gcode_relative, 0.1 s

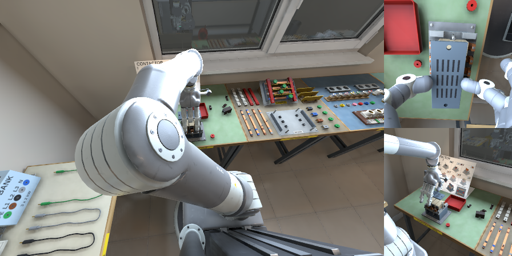R 460 140 171, 0 1 -100, -100 -5 -1, 43, tips 0 -35 158, 30 95 176, 0 31 161, -30 95 176. Base. Head -3 56. Camera 11 153 702, 56 -3 -83, -6 -100 0

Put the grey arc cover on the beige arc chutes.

G91 G1 X-0.8 Y-1.6 Z-8.2 A0.0 B0.0 C0.0 S28.2
